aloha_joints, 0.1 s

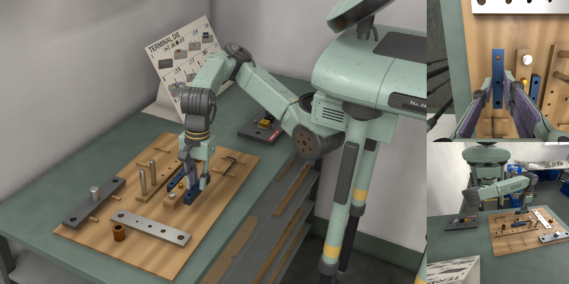R joints 22 107 -70 128 -65 94 15, 467 252 935, 0 1 -100, 100 8 0, 20. Torso joints 605. Base. Camera -77 1091 1707, 43 -72 -54, -86 -51 1
[0.391, 1.860, -1.229, 2.232, -1.141, 1.638, 0.262, 0.17, 0.605, 0.000, 0.000, 0.000]

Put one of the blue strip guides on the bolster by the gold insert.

[0.556, 1.812, -1.146, 2.313, -1.102, 1.696, 0.204, 0.07, 0.606, 0.000, 0.000, 0.000]
